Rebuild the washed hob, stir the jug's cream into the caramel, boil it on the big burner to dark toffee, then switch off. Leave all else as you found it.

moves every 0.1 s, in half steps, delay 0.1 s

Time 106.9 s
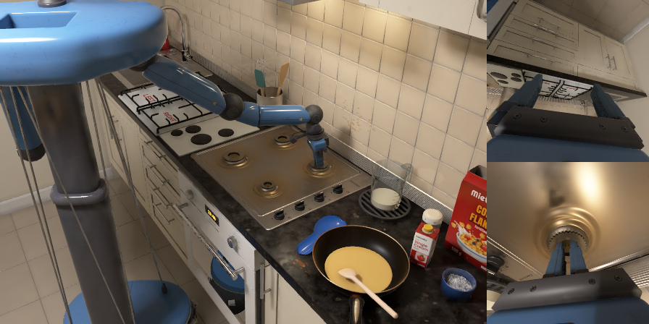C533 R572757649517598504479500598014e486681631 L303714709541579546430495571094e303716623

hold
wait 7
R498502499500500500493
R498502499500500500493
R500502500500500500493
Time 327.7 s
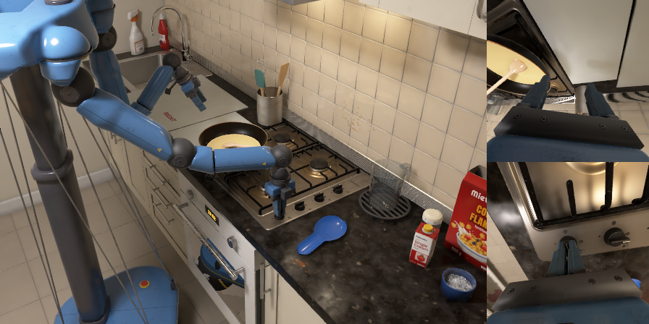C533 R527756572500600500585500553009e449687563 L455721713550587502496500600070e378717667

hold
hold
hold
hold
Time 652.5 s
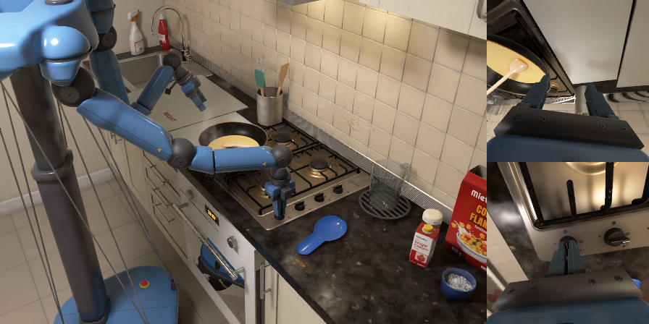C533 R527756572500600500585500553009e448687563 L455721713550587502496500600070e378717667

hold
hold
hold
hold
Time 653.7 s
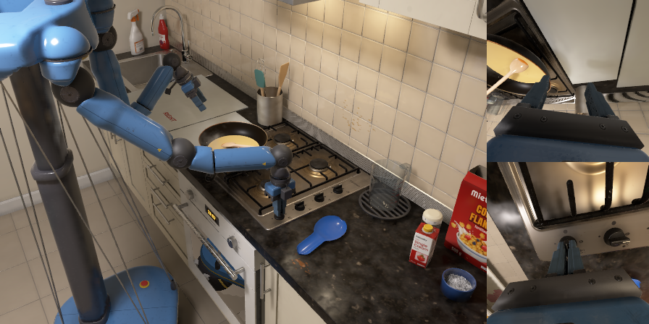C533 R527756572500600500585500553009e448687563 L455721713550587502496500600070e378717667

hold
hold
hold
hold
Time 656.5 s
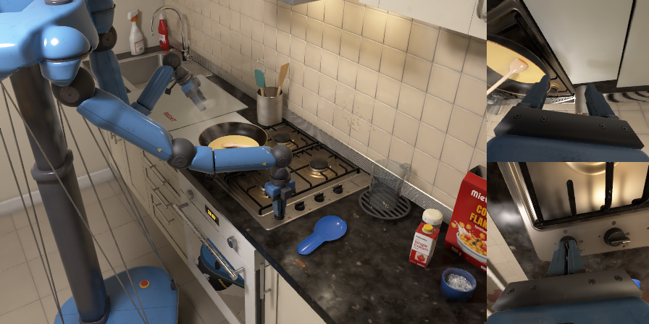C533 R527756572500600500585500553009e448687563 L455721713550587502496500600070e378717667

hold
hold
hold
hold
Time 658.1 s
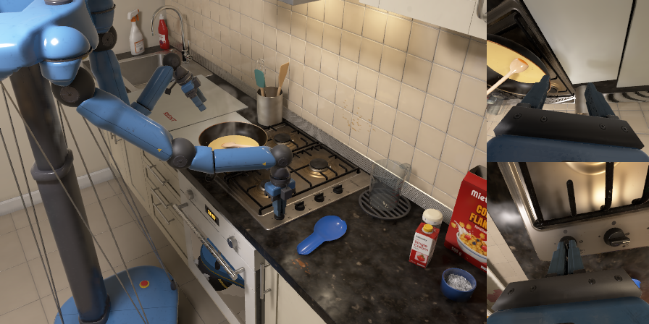C533 R527756572500600500585500553009e448687563 L455721713550587502496500600070e378717667

hold
hold
hold
hold
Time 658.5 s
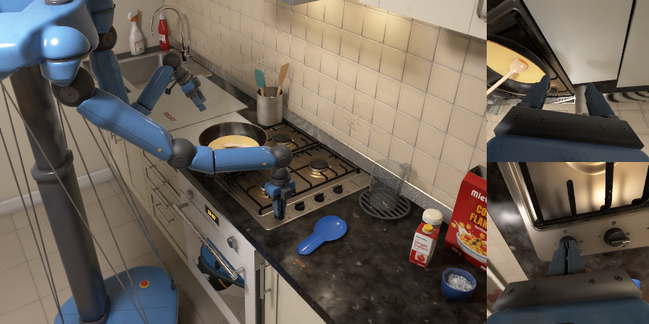C533 R527756572500600500585500553009e448687563 L455721713550587502496500600070e378717667

hold
hold
hold
hold
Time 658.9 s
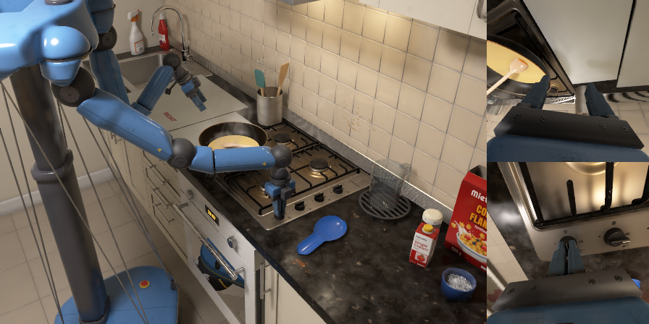C533 R527756572500600500585500553009e448687563 L455721713550587502496500600070e378717667

hold
hold
hold
hold
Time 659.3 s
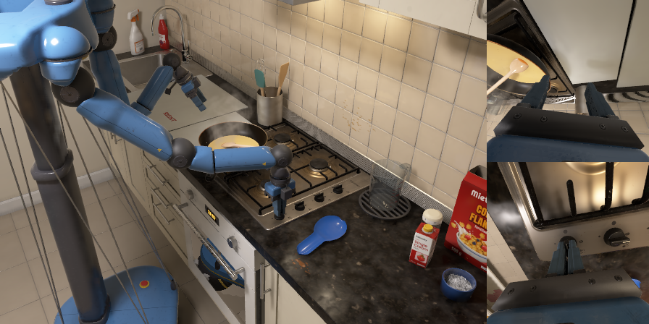C533 R527756572500600500585500553009e448687563 L455721713550587502496500600070e378717667

hold
hold
hold
hold
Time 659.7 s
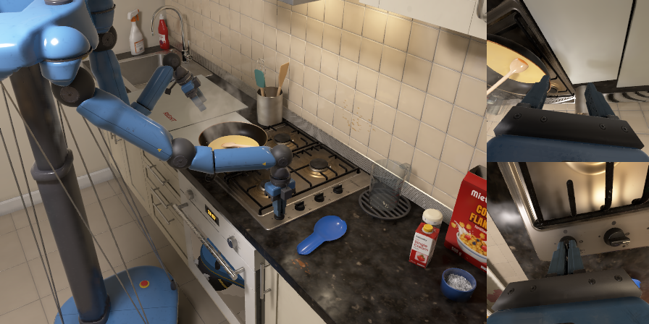C533 R527756572500600500585500553009e448687563 L455721713550587502496500600070e378717667

hold
hold
hold
hold
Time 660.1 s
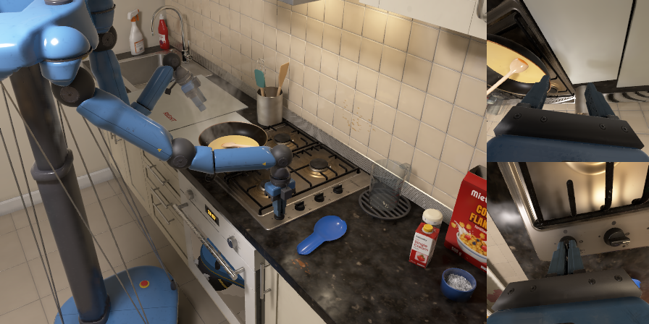C533 R527756572500600500585500553009e448687563 L455721713550587502496500600070e378717667

hold
hold
hold
hold
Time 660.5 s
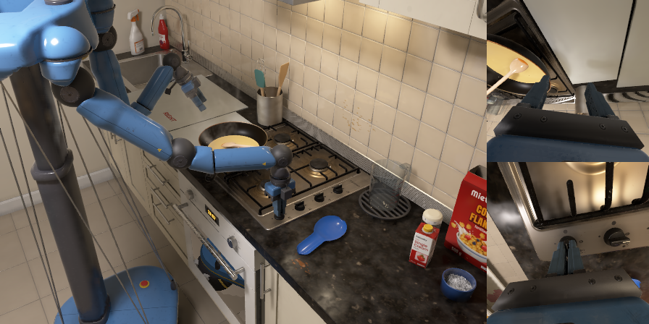C533 R527756572500600500585500553009e448687563 L455721713550587502496500600070e378717667

hold
hold
hold
hold
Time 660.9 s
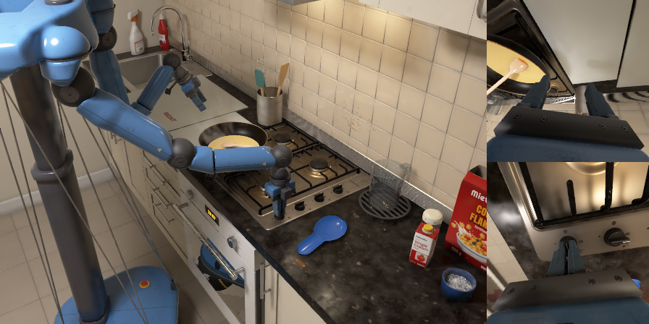C533 R527756572500600500585500553009e448687563 L455721713550587502496500600070e378717667

hold
hold
hold
hold
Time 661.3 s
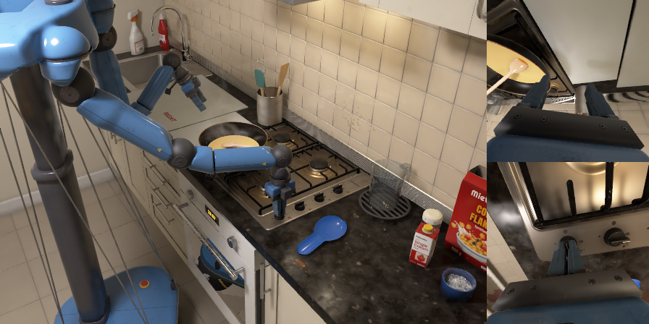C533 R527756572500600500585500553009e448687563 L455721713550587502496500600070e378717667

hold
hold
hold
hold
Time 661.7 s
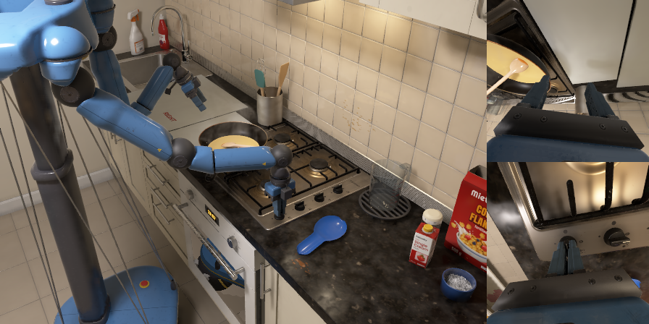C533 R527756572500600500585500553009e448687563 L455721713550587502496500600070e378717667

hold
hold
hold
hold
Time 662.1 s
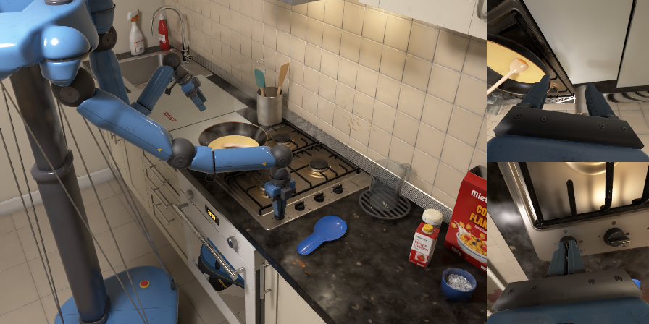C533 R527756572500600500585500553009e448687563 L455721713550587502496500600070e378717667

hold
hold
hold
hold
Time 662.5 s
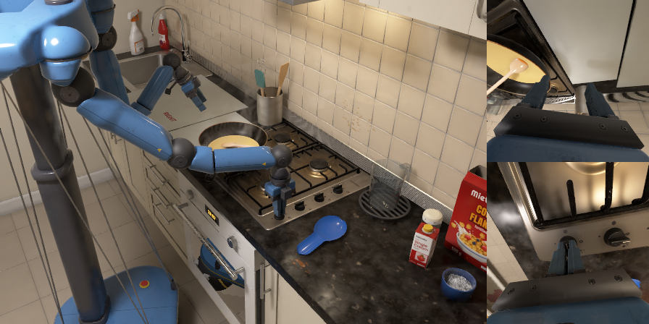C533 R527756572500600500585500553009e448687563 L455721713550587502496500600070e378717667

hold
hold
hold
hold
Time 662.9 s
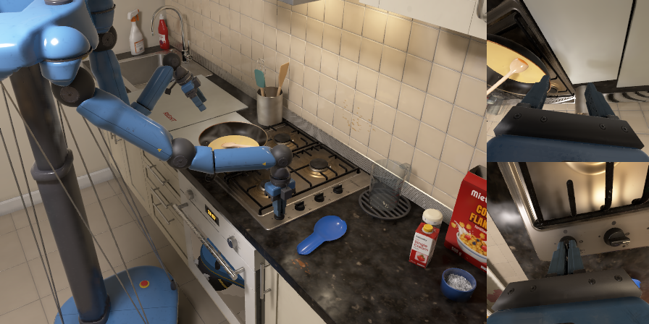C533 R527756572500600500585500553009e448687563 L455721713550587502496500600070e378717667

hold
hold
hold
hold
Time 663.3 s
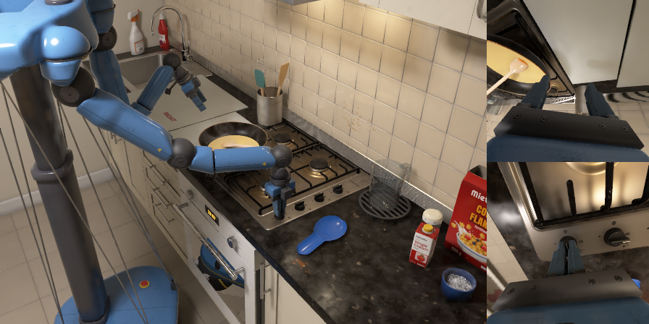C533 R527756572500600500585500553009e448687563 L455721713550587502496500600070e378717667

hold
hold
hold
hold
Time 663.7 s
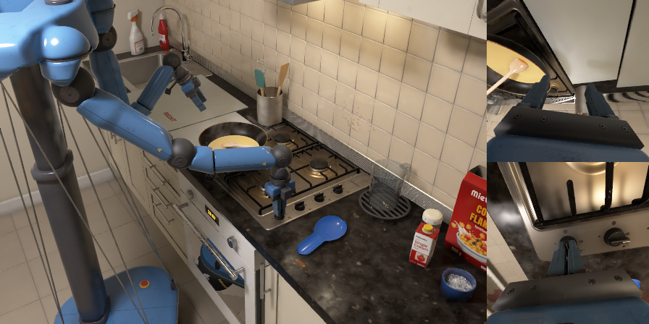C533 R527756572500600500585500553009e448687563 L455721713550587502496500600070e378717667

hold
hold
hold
hold
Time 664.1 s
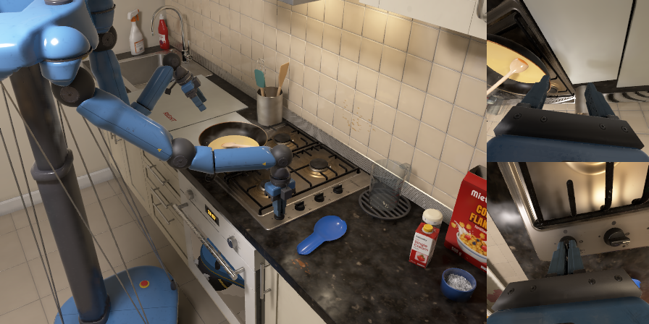C533 R527756572500600500585500553009e448687563 L455721713550587502496500600070e378717667

hold
hold
hold
hold
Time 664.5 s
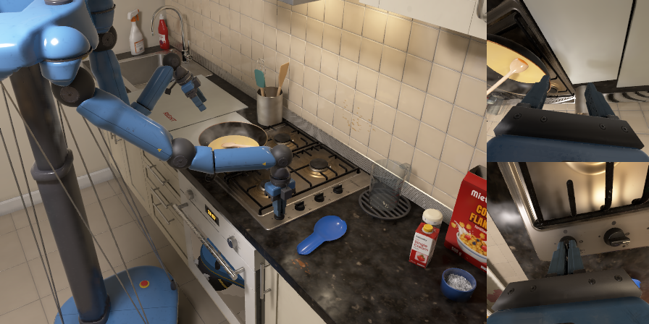C533 R527756572500600500585500553009e448687563 L455721713550587502496500600070e378717667

hold
hold
hold
hold
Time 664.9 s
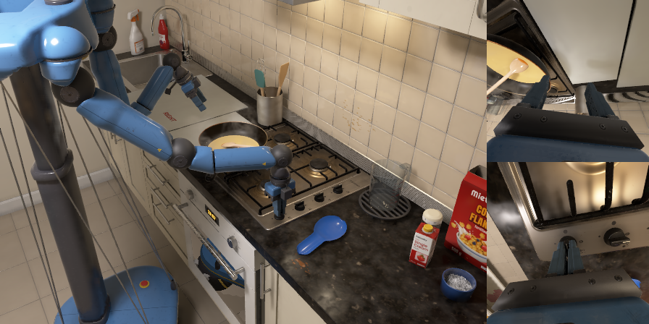C533 R527756572500600500585500553009e448687563 L455721713550587502496500600070e378717667

hold
hold
hold
hold
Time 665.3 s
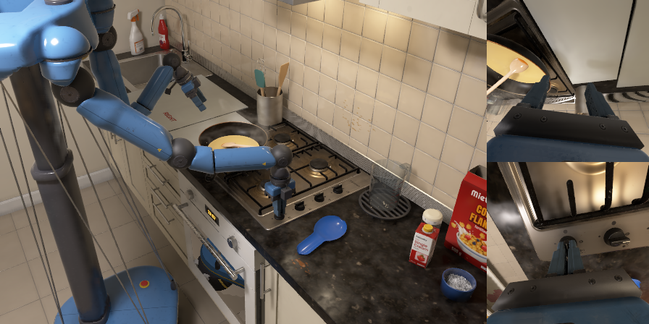C533 R527756572500600500585500553009e448687563 L455721713550587502496500600070e378717667

hold
hold
hold
hold
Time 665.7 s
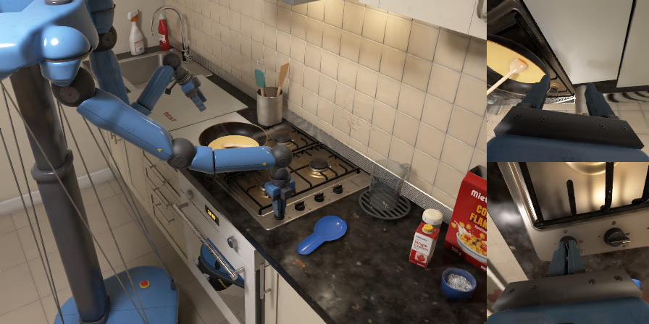C533 R527756572500600500585500553009e448687563 L455721713550587502496500600070e378717667

hold
hold
hold
hold
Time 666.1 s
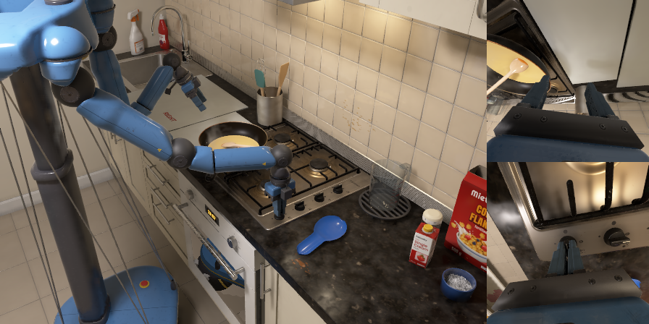C533 R527756572500600500585500553009e448687563 L455721713550587502496500600070e378717667

hold
hold
hold
hold
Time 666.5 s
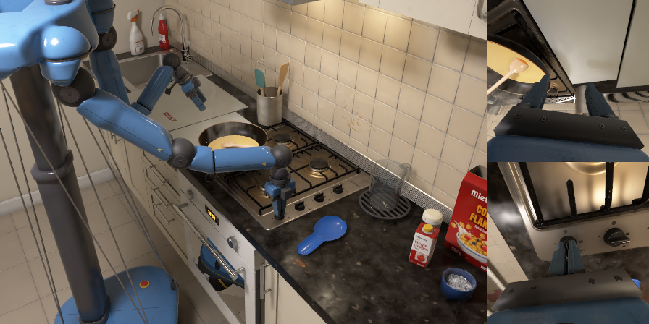C533 R527756572500600500585500553009e448687563 L455721713550587502496500600070e378717667

hold
hold
hold
hold
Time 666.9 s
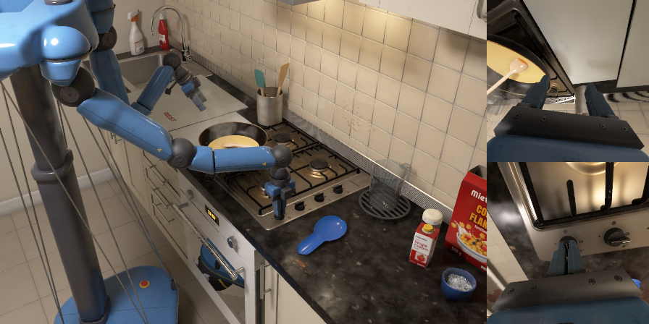C533 R527756572500600500585500553009e448687563 L455721713550587502496500600070e378717667

hold
hold
hold
hold
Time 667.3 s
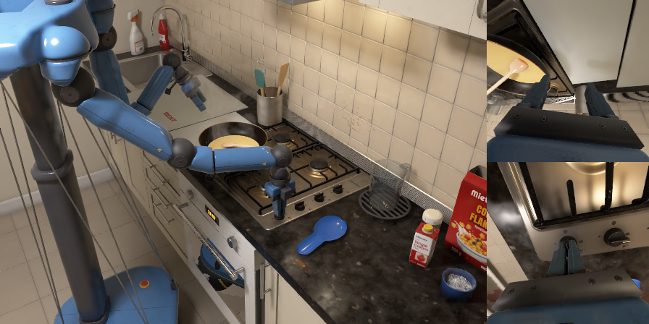C533 R527756572500600500585500553009e448687563 L455721713550587502496500600070e378717667

hold
hold
hold
hold
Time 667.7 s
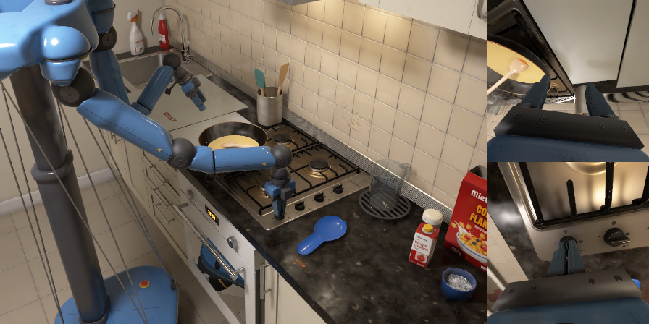C533 R527756572500600500585500553009e448687563 L455721713550587502496500600070e378717667

hold
hold
hold
hold
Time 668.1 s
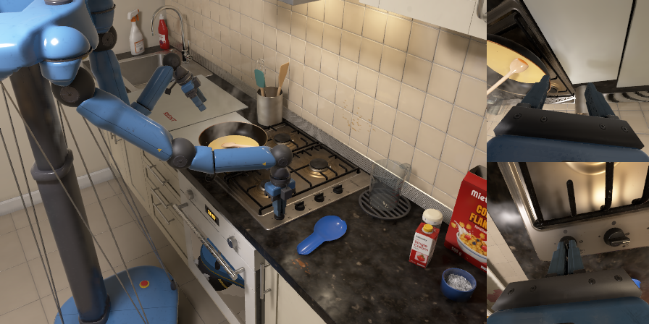C533 R527756572500600500585500553009e448687563 L455721713550587502496500600070e378717667

hold
hold
hold
hold
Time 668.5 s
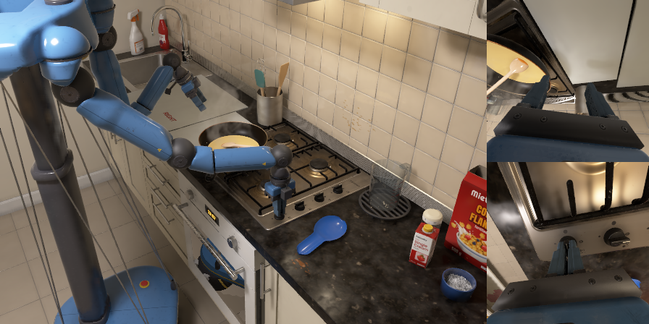C533 R527756572500600500585500553009e448687563 L455721713550587502496500600070e378717667

hold
hold
hold
hold
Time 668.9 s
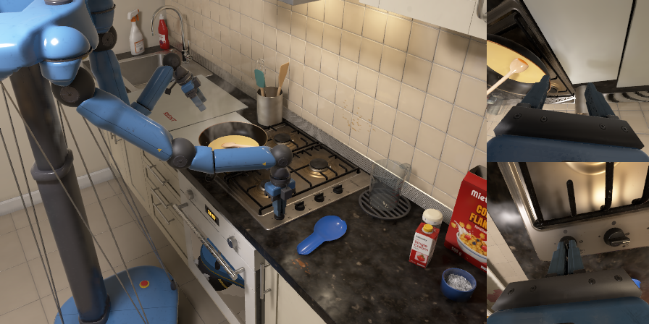C533 R527756572500600500585500553009e448687563 L455721713550587502496500600070e378717667

hold
hold
hold
hold
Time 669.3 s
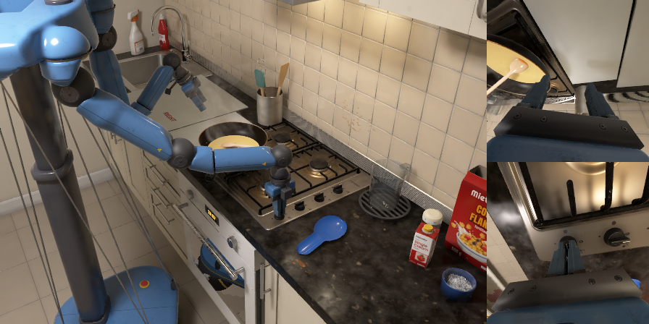C533 R527756572500600500585500553009e448687563 L455721713550587502496500600070e378717667

hold
hold
hold
hold
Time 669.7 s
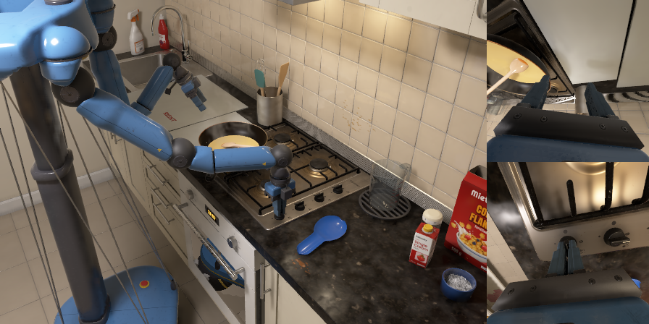C533 R527756572500600500585500553009e448687563 L455721713550587502496500600070e378717667

hold
hold
hold
hold
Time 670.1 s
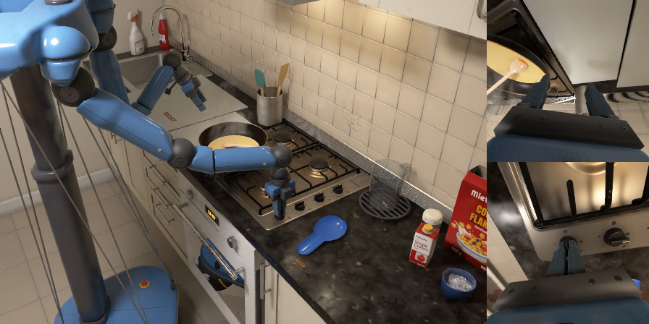C533 R527756572500600500585500553009e448687563 L455721713550587502496500600070e378717667

hold
hold
hold
hold
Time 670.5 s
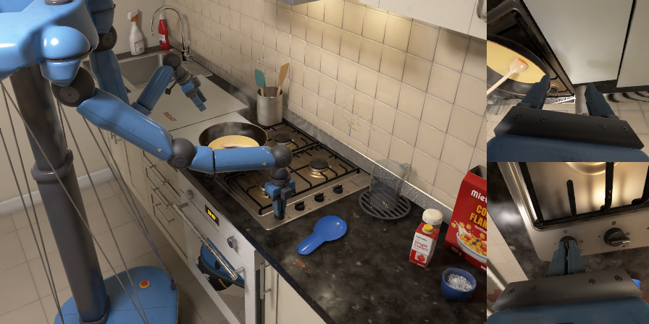C533 R527756572500600500585500553009e448687563 L455721713550587502496500600070e378717667

hold
hold
hold
hold
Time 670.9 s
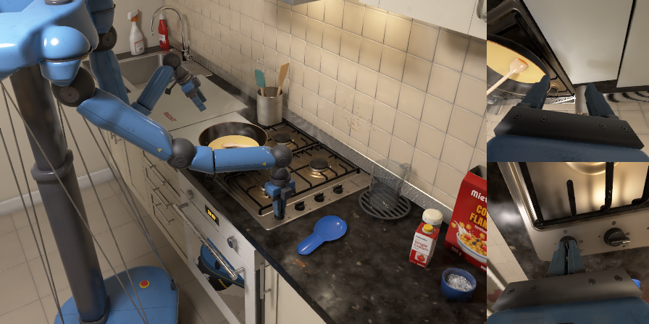C533 R527756572500600500585500553009e448687563 L455721713550587502496500600070e378717667

hold
hold
hold
hold
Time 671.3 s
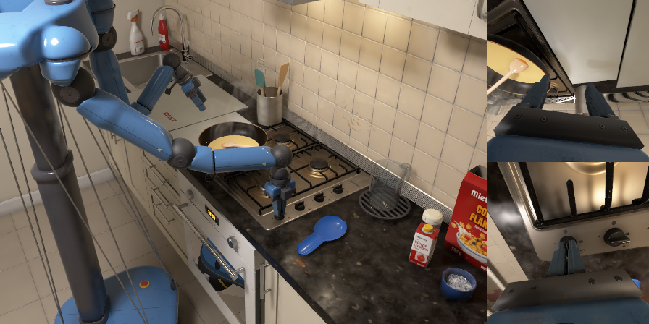C533 R527756572500600500585500553009e448687563 L455721713550587502496500600070e378717667

hold
hold
hold
hold
